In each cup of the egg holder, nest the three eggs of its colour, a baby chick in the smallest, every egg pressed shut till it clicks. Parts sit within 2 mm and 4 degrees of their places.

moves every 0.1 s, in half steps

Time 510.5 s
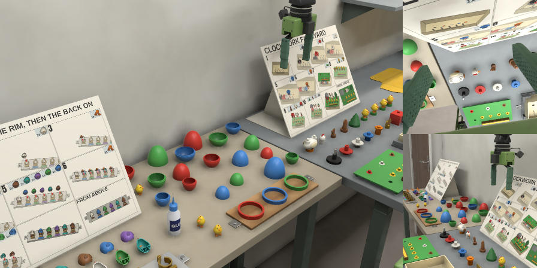C528 R574619599500600500572500569104e620488518

hold
B500500504
B500500514
B500500527
B500500540
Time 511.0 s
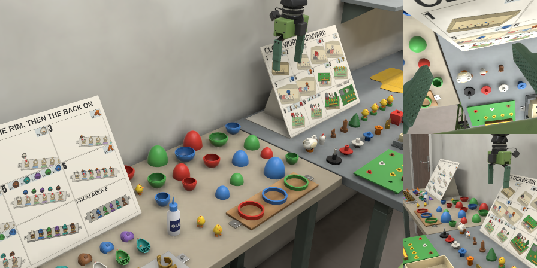C528 R567619595500600500570500572104e617488516

B500500552
B500500561
B500500567
B500500571
B500500573
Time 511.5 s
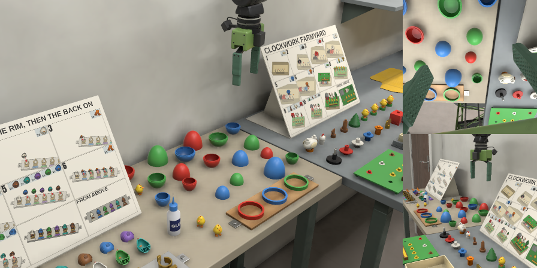C528 R529619562500600500548500588104e599488501

B500500572
B500500568
B500500562
B500500553
B500500542
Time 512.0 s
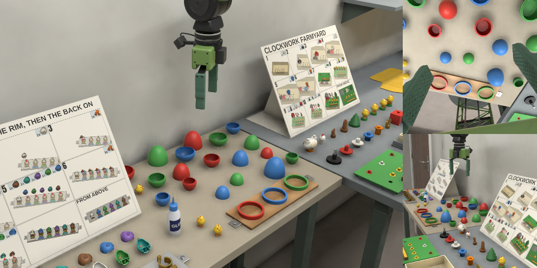C528 R503619525500600500526500596104e586488481

B500500530
B500500516
B499498505
B494491500
B486480499
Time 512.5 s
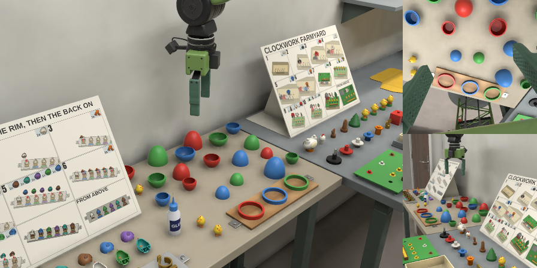C528 R500619519500600500522500598104e584488477

B479469500
B473460500
B469454501
B467450501
B466449500
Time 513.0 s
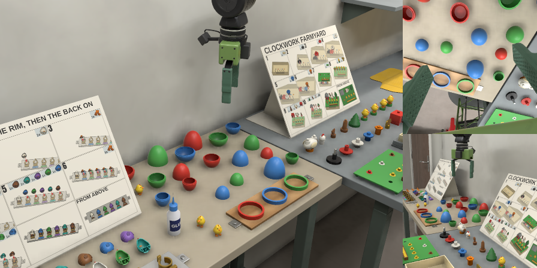C528 R520619537500600500522500598104e604488495

B467451500
B470455500
B474462500
B480470500
B487480500
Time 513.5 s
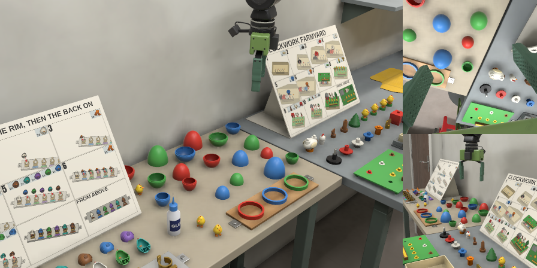C528 R542619558500600500522500598104e624488514

B494492500
hold
hold
hold
hold
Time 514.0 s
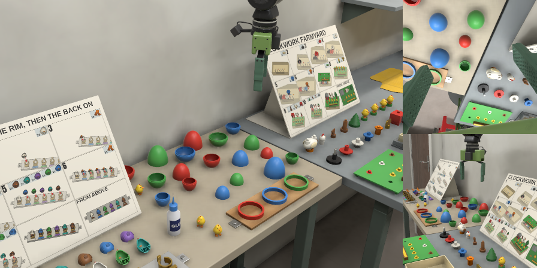C528 R542619558500600500522500598104e626488516

hold
R488500505500500500460
R473500510500500500460
R453502515500500500460
R437502520500500500460
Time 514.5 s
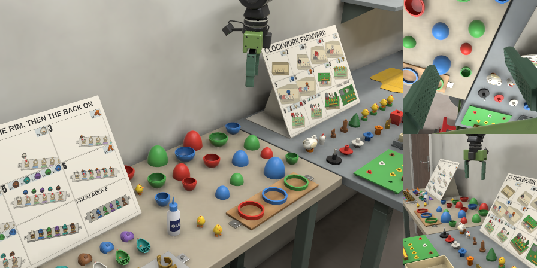C528 R537619560500600500522500598083e622490518

R425514525500500500460
R420530527500500500460
R433556522500500500460
R451582517500500502472
R469594512
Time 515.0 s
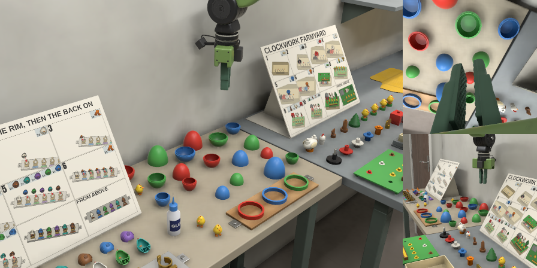C528 R517633567500600500522500598012e605503525

R480598507
R488600503
R492598503
R494584500
R498564500
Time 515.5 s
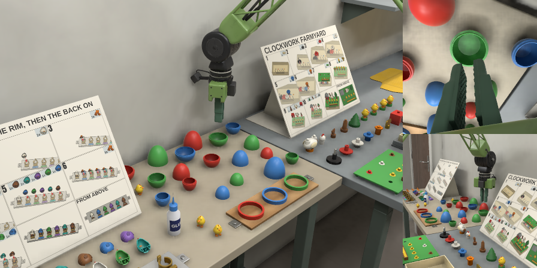C528 R515659567500600500522500598012e591516531

R500540500
R500526500
R500512500
hold
hold
hold
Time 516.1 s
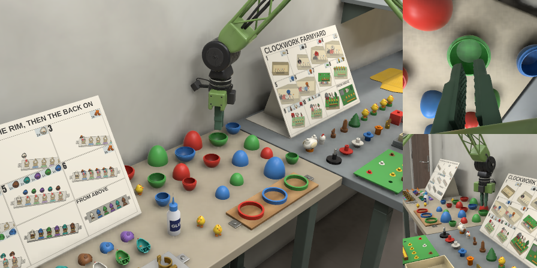C528 R515664567500600500522500598012e589519532

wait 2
R500508500
R500518498
R500526498
R500528500
R500524500
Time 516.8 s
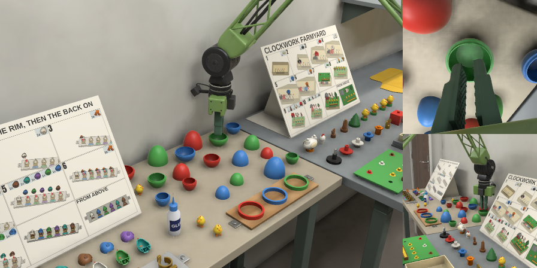C528 R515669567500600500522500598012e586521533

R500518500
R500510500
R498506500
hold
R500500500
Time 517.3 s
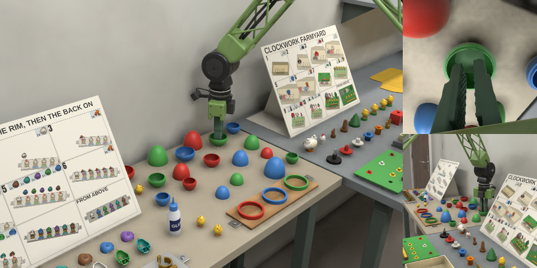C528 R515672567500600500522500598012e585523534

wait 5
R498500500
hold
hold
hold
R500500500500500500518
hold
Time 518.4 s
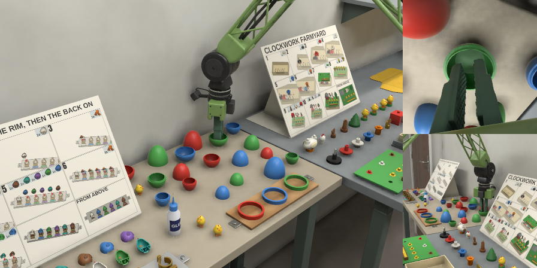C528 R514672567500600500522500598017e585523534

hold
hold
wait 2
R500498498
R500492500
R500482500
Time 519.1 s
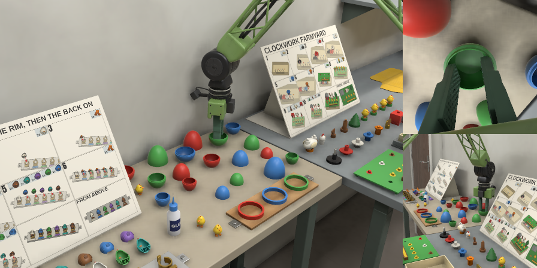C528 R514670567500600500522500598027e585522534

R502470500
R507454492
R515438483
R528440466
R547458445
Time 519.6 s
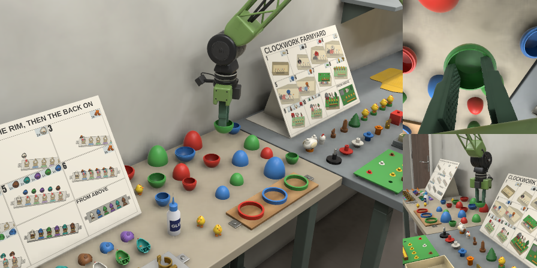C528 R519657561499600500522500598027e593513529

R560478430
R565492426
R565498424
R565500424500500498500
R565500424
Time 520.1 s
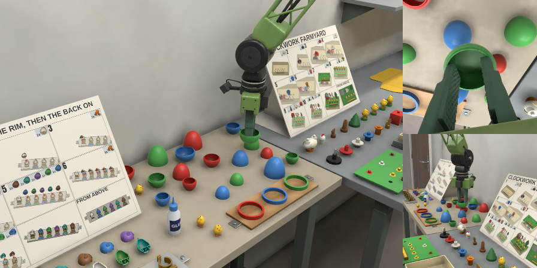C528 R537655541500600500522500598027e603502516

R565500424
R567498424
R567500424
R565502424
R565502424
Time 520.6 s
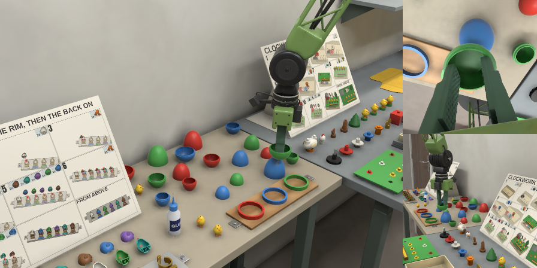C528 R556655519500600501522500598027e612493505

R558510432
R543522449
R526528468
R513524485
R504516496
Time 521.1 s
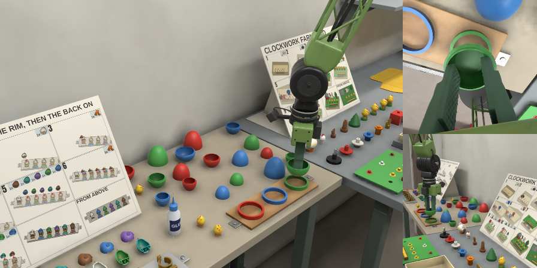C528 R564661509500600500522500598027e612492499

R500508500
hold
hold
R500512500
R500524500
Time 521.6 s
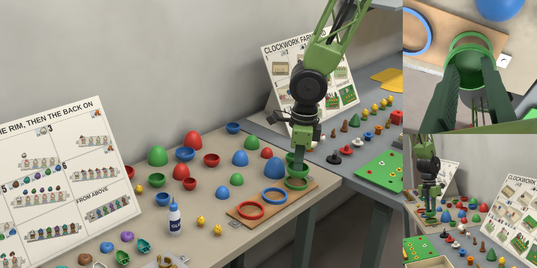C528 R564662509500600500522500598027e610493499

R500530502
R502528500
R500522500
R500516500
R500508500
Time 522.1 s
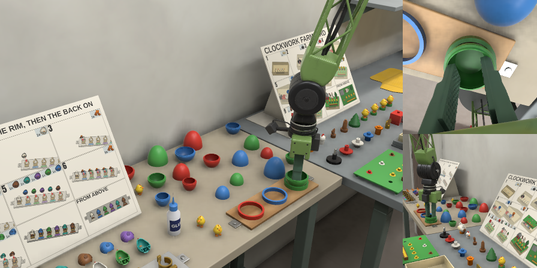C528 R564669510500600500522500598027e604498501

hold
R500502500
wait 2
R500502500500500500490
R500500500500500500490
R500500500500500500490
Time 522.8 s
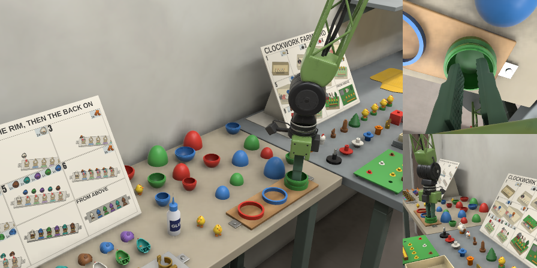C528 R564670510500600500522500598017e604498501

R500500500500500500494
hold
hold
R500498500
R500494500
R498486502
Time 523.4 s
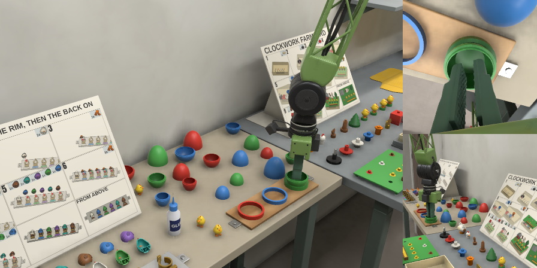C528 R564669510500600500522500598012e604498501

R494478502
R481474509
R461472519
R440476528
R422480535
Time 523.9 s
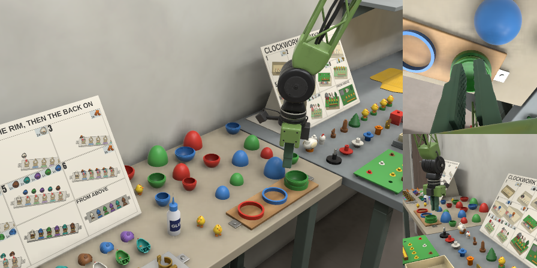C528 R556662513500600500522500598012e607496501

R412488540
R410492542
R410494542
R408498542
R410500542
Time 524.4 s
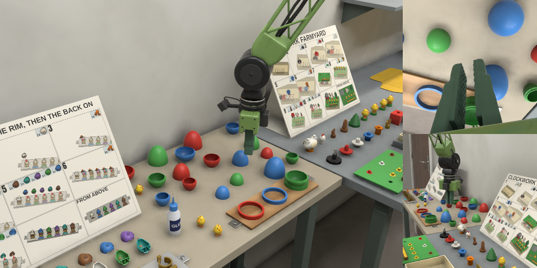C528 R531660525500600500522500598012e597503507

R410502542
R410502542
R410502542
R410504542
R410508542
